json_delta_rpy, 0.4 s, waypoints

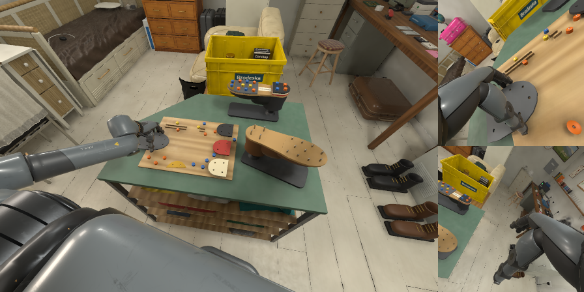R 505 -336 1282, 0 0 -100, 100 0 0, 96, tips 17 -13 122, 29 106 123, 6 107 125, -18 107 121. L 478 477 763, 2 0 -100, -98 -21 -2, 95, tips 17 9 123, 29 -101 125, 6 -103 124, -17 -97 121. Base. Head 21 53. Camera 119 26 1365, 57 22 -79, 36 -93 0

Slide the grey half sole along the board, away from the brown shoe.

{"right": {"position": {"x": 0.7, "y": 0.8, "z": 0.0}}, "left": {"position": {"x": -0.9, "y": 2.5, "z": 0.4}, "rotation": {"roll": 0.1, "pitch": 0.3, "yaw": 0.1}, "grip": 0.88, "thumb": {"thumb_x": 0.1, "thumb_y": -6.4, "thumb_z": 1.8}, "index": {"index_x": 0.0, "index_y": 2.9, "index_z": 0.9}, "middle": {"middle_x": 0.0, "middle_y": 2.8, "middle_z": 1.1}, "ring": {"ring_x": -0.4, "ring_y": 0.3, "ring_z": 0.0}}}
